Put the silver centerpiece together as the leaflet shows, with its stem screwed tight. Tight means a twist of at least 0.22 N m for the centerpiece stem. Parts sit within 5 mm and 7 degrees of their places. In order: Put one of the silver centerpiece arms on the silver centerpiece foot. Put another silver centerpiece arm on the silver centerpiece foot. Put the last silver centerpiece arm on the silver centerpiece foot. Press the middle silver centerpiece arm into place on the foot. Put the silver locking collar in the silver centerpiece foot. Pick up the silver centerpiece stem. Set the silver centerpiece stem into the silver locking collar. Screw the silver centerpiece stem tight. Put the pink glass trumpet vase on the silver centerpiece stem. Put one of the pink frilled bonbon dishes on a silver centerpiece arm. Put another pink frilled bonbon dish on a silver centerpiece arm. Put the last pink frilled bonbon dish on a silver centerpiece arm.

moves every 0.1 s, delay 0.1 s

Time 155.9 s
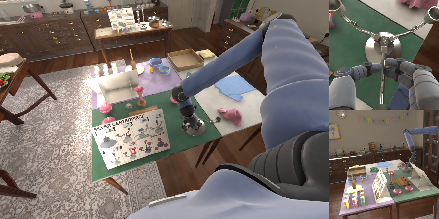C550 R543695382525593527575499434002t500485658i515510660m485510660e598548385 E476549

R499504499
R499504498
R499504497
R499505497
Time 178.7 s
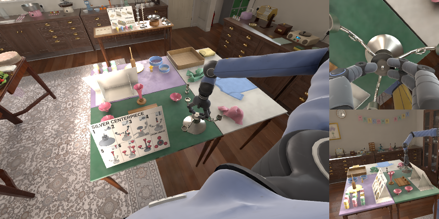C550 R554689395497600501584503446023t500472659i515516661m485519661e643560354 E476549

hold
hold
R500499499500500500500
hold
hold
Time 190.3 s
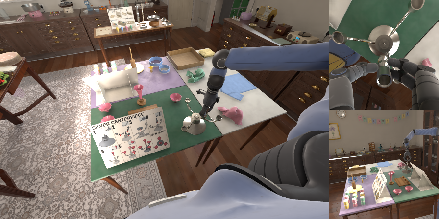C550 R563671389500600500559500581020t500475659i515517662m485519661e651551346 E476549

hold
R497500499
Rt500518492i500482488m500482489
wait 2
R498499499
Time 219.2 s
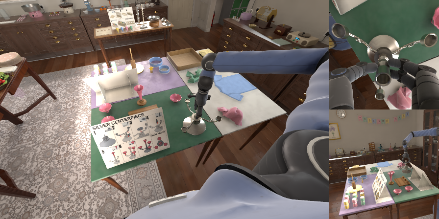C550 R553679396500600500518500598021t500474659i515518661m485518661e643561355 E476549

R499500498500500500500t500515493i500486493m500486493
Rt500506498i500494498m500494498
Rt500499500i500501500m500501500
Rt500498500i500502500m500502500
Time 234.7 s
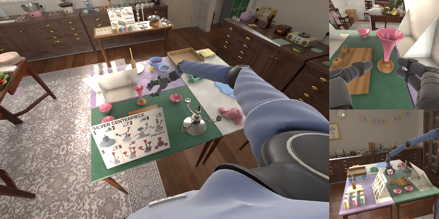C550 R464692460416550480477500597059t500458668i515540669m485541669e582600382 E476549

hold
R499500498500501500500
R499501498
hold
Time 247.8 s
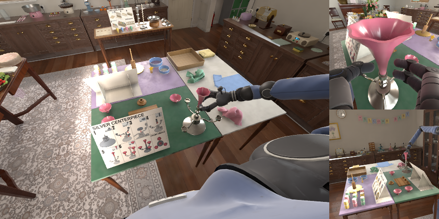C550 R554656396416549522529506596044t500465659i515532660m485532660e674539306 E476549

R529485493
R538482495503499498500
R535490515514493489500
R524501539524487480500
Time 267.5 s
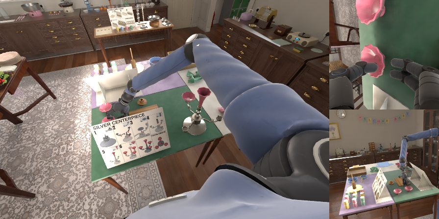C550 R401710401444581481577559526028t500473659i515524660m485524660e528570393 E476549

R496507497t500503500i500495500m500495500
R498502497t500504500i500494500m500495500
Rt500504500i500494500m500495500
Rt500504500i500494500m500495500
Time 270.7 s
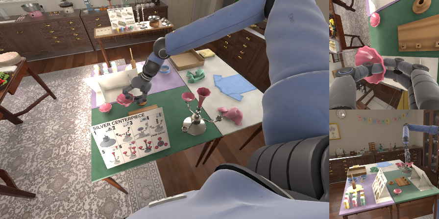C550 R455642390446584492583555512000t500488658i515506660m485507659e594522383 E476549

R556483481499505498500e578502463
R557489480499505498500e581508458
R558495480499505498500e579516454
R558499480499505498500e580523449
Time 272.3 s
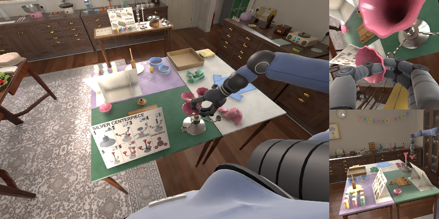C550 R548648370449586508585551486000t500488658i515506660m485507659e676567301 E476549

R557524505499506499500e514536432
R555525508499506499500e509529442
R554527509500505499500e505523451
R551528510500505499500e504516458
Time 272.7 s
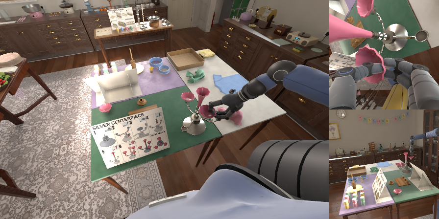C549 R573659374450586512583551479000t500488658i515506660m485507659e679579279 E476549

R547528509500505499500e502511468
R542528508500504499500e501508476
R533527506501503499500e500507483
R519522504e500504491
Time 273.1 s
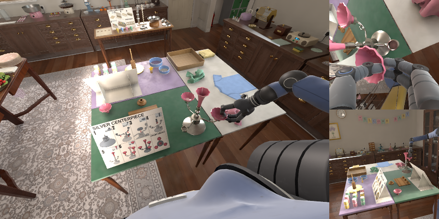C549 R591671377451586515582551475000t500488658i515506660m485507659e680583268 E476549

R508515502500501499500e500501498
R501508500
R499502501500501499500
hold
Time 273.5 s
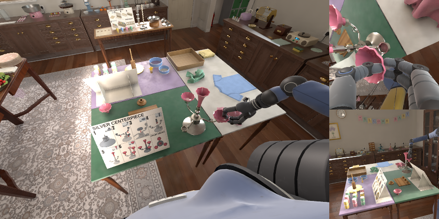C549 R594675378452586515582551474000t500488658i515506660m485507659e680583267 E476549

hold
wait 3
R497500501
R496500501
hold
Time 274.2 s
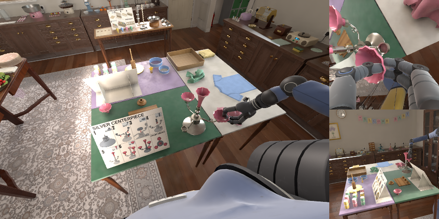C549 R594675378452586516582551474000t500488658i515506660m485507659e680583268 E476549

Rt500516491i500483488
hold
hold
R499501502
R499501503
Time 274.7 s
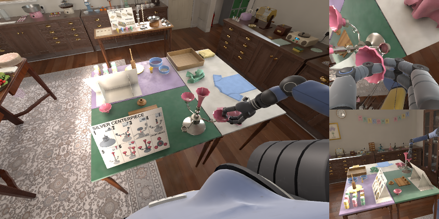C549 R594675378452586516582551474000t500488658i515507661m485507659e680582268 E476549

R500501504
R500501505
R500501505500500499500
R500501505
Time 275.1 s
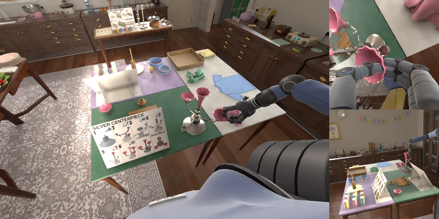C549 R595675381452587516582550474000t500488658i515507661m485507659e680582270 E476549

R500501505
R500501505499500499500
R500501505i500482487
R500502505
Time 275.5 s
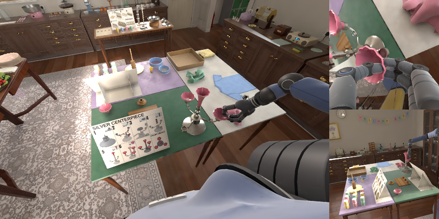C549 R595676383453587515583549473000t500488658i515507661m485507659e680580273 E476549

R500502505e501490508
R500501505e501486511
R500501505500500499500e501489508
R500501505e500494507
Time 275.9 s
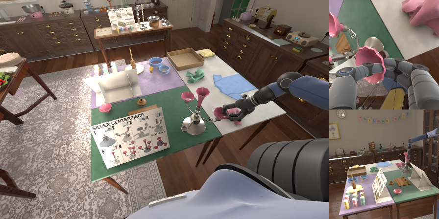C549 R596676385454587515583549473000t500488658i515506661m485507659e680575276 E476549

R500501505e499495510
R500501505e500491509
R500503504e500490509
R499504502e500490508
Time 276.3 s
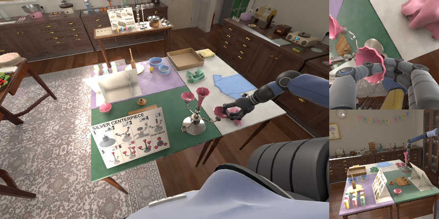C549 R597677387454588515583548473000t500488658i515506661m485507659e680572279 E476549

R499504501e499494509
R498505500e499498506
R498505500e499498507
R498505500e500493506
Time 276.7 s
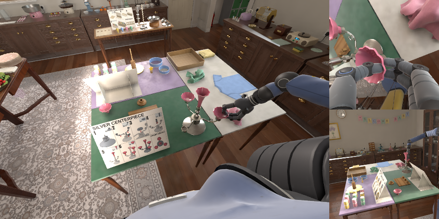C549 R598679387454588515583548473000t500488658i515507661m485507659e680570280 E476549

R498506500e499493510
R499499500e499503503
R497497500e499504502
R497499500e499501505
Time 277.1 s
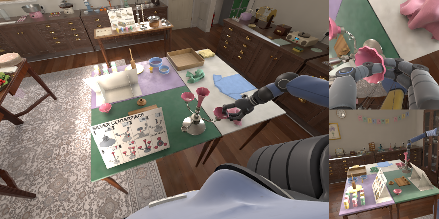C549 R598679387454588515583548473000t500488658i515506661m485507659e680570280 E476549

hold
hold
hold
hold
R498500499499500499500
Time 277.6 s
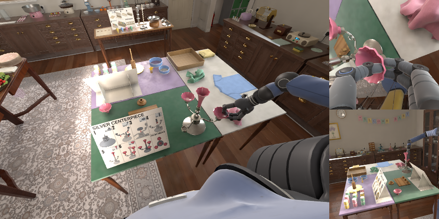C549 R598679387454588515583548473000t500488658i515506661m485507659e680570280 E476549

R498500498
R498502499t500515491i500481486m500487493
R498504499
R498506499
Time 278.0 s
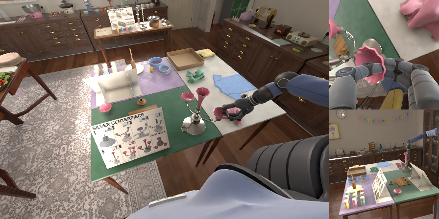C549 R598679387455588514584547473000t500488658i515506661m485507660e680569281 E476549

R498506500e499494509
R499506500e499491510
R498506500e499492509
Re499495507
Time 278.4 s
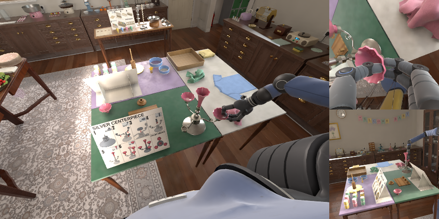C549 R598682387455588514584547473000t500488658i515506661m485507660e680567283 E476549

R499500499
hold
hold
hold
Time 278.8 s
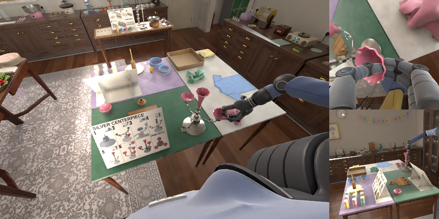C549 R598682387455588514584547473000t500488658i515506661m485507660e680566282 E476549

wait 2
Rt500514492i500483488
R498500500t500507496i500491494m500494497
Rt500499500i500500501m500499500
Rt500498500i500502500m500502500
Rt500497500i500503500m500503500
Rt500497500i500504500m500504500
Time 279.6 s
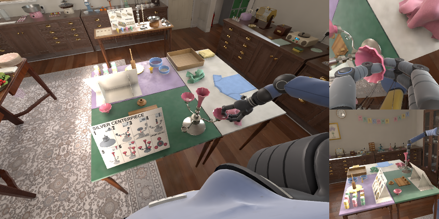C549 R598681387455588514584547473001t500485659i515508661m485509660e680566282 E476549

Rt500491501i500512500m500510500
Rt500484501i500519499m500518500
Rt500484500i500519499m500519500
Rt500490499
Ri500507500
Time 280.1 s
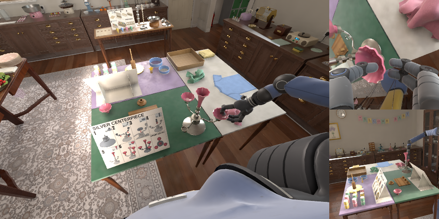C549 R598681387455588514584547473034t500470659i515526660m485526660e680566282 E476549

R500495499t500497501i500505500m500505500
R504488498t500498501i500503500m500503500
R501477502t500499500e500503498
R492467511500501500500
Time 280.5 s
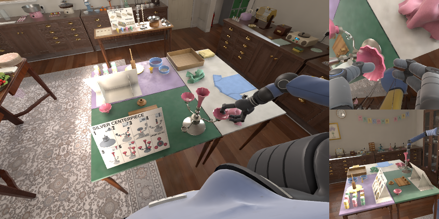C549 R600678387455588514584547473043t500466660i515532660m485532660e681567280 E476549

R477467524
R461477534500501501500e492490543
R451485540500501501500e487490555
R449489541500502501500
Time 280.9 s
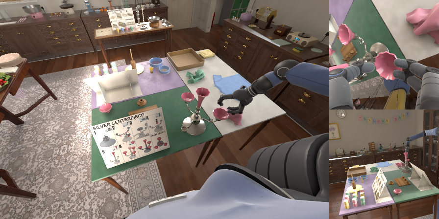C549 R588665398454588516583548472044t500466659i515532660m485532660e677563296 E476549

R447490540
R445494536501502501500
R444495533501502501500
R442496530501502501500
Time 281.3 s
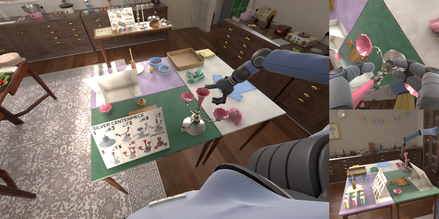C550 R565661415454587517582549469044t500466659i515532660m485533660e667554322 E476549

R440498527501502501500
R439500524501502502500e470488543
R438502521502502502500e468490541
R436502518502502501500e468494539
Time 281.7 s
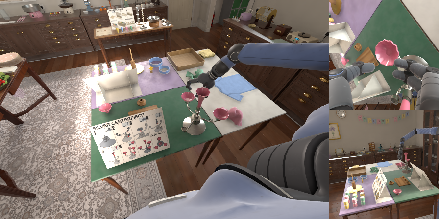C550 R539661427453586518580550468044t500466659i515532660m485533660e651547346 E476549

R436505514501502501500e466498537
R436506512501502502500e464498535
R436508509502502502500
R435508507502502502500
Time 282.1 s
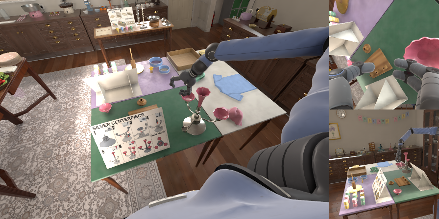C550 R511663434452585520578552466044t500466659i515532660m485533660e631544365 E476549

R436511504501502501500e462508528
R436511502501503501500e461508526
R436512501e462510523
R436514498501502502500e462515521
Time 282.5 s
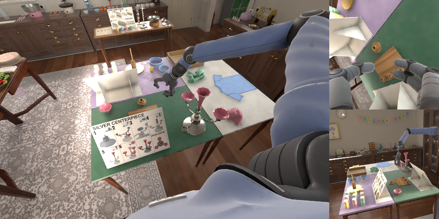C550 R484667436452585523577553464044t500466659i515532660m485533660e608545380 E476549

R436515497501502502500e461515519
R437517495501502502500
R438519493501502501500
R438519491502502501500
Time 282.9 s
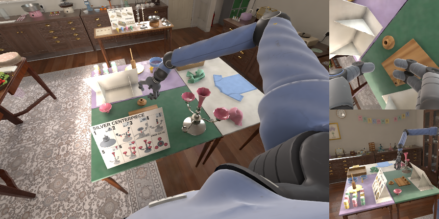C550 R456674435451584524575555462044t500466659i515532660m485533660e584551390 E476549

R438520489501502502500e461520510
R440521487501502502500
R441522487
R441523486501502501500
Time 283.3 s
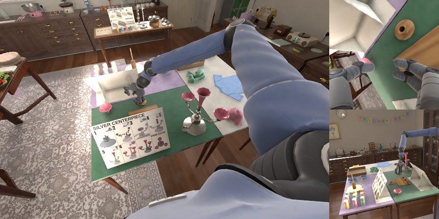C550 R429683430450583526573556461044t500466659i515532660m485533660e560559395 E476549

R441522487e461525501
R444524488501502501500e462523499
R448524491e465523497
R452525493501502501500e469526495
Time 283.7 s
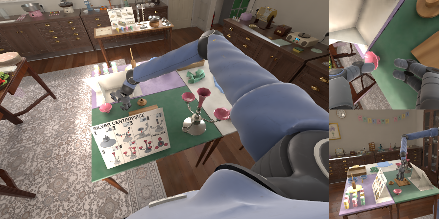C550 R404693426450582528571557460044t500466659i515532660m485533660e535569394 E476549

R463523496e479522495
R477519499e491518496
R489512501501500501500e504510499
hold
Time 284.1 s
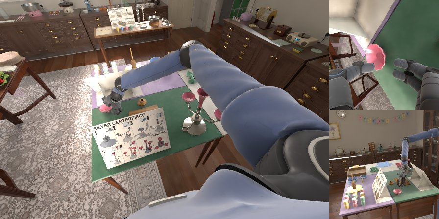C550 R390702424450582528571558459044t500466659i515532660m485533660e524576392 E476549

hold
hold
hold
hold
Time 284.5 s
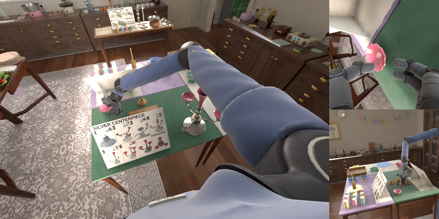C550 R389702425449581529570559459044t500466659i515532660m485533660e524576392 E476549

hold
hold
R501501498
hold
hold
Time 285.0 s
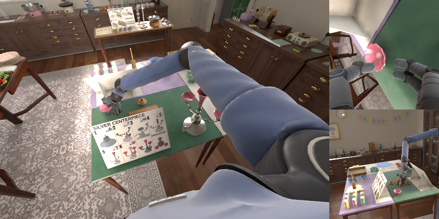C550 R389702425449581529570559460044t500466659i515532660m485533660e524576392 E476549

R500500499
hold
R499501500t500506500i500496500m500496500
R496506502i500495500m500495500
R493513503t500506500i500495500m500495500
R489518504i500495500m500495500
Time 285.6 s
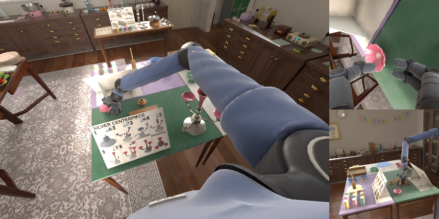C550 R389703426449581529570559459035t500471659i515529660m485529660e522578391 E476549

R488520505t500502500i500495500m500495500
R490517506501501500500t500502500i500495500m500495500
R492513503t500503500i500495500m500495500
R495507501501500500500t500503500i500495500m500495500
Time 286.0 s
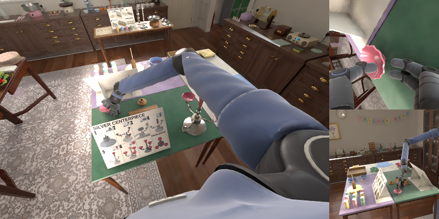C550 R384711428449581529570559459027t500474659i515524660m485524660e516584389 E476549

Rt500503500i500495500m500495500
Rt500504500i500495500m500495500
Rt500504500i500495500m500495500
Rt500504500i500495500m500495500
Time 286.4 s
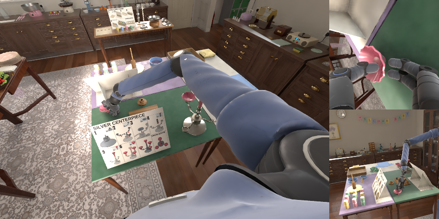C550 R383712429449581530570559460018t500478659i515518660m485518660e516584389 E476549

Rt500504500i500495500m500495500
Rt500504499i500495500m500495500
Rt500505499i500495500m500495500
Rt500505500i500495500m500495500
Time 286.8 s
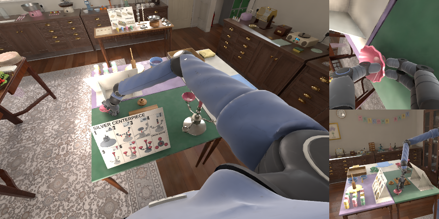C550 R383712429449581530570559460007t500482659i515512660m485512660e516584389 E476549

Rt500504500i500495500m500495500
Rt500504500
Rt500501500
Rt500506496i500495497m500495497
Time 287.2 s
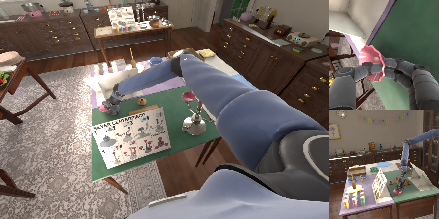C550 R383712429449581530570559460000t500486659i515508661m485508661e516584389 E476549

Rt500512491i500490493m500490493
Rt500517488i500486491m500485490
Rm500486491
Rt500516490i500486492
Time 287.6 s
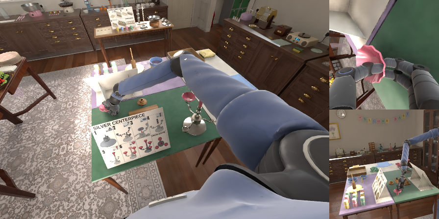C550 R384712429449581530570559460000t500488658i515507660m485507660e516584389 E476549

Rm500486491
Ri500485491
R500499499
R500492498
R500482498
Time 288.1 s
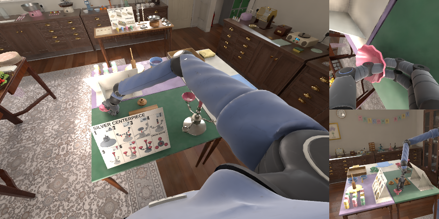C550 R384711428449581530570559460000t500488658i515507660m485507660e516583389 E476549

R504468497
R510457494e531470511
R516450491499499499500e538463512
R522449487e546463511
